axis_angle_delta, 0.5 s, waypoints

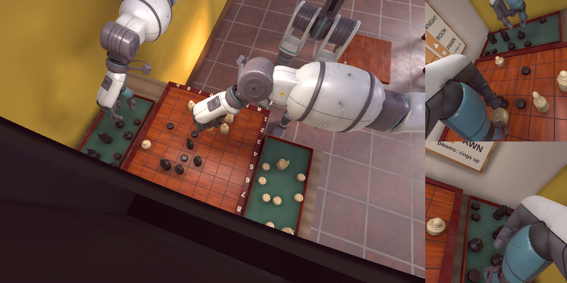R 741 -456 109, 1 0 -100, 98 -18 1, 19, tips 21 30 153, 22 86 155, 9 54 93. L 639 -150 145, 0 -1 -100, -73 69 -1, 11, tips 22 -35 153, 24 -79 155, 9 -54 86. Base. Camera 890 30 754, -31 -21 -93, -53 85 -1

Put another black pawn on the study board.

right position: -2.6 -11.3 -3.9; rotation: 0.10 -0.06 0.99 2.5; gripper: 2.0; thumb: 0.0 0.0 0.0; index: 0.0 0.0 0.0; middle: 0.0 0.1 -0.1
left position: -0.9 -14.0 -2.6; rotation: 0.25 0.19 0.95 0.5; gripper: 0.0; thumb: 0.1 -0.5 -0.1; index: 0.1 0.4 -0.1; middle: 0.0 0.0 0.0
base: 0.0 0.0 0.0
